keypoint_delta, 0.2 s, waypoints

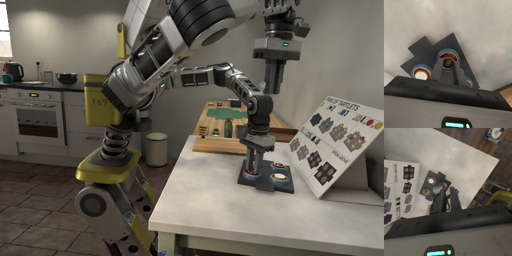R 207 49 623, 0 100 0, -90 0 -44, 12. L 218 318 745, 0 100 0, -49 0 87, 25. Base. Camera 362, 1 25 97, 100 -5 0

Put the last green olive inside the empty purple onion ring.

R500500500 L500499500497499505503499495 B500500500
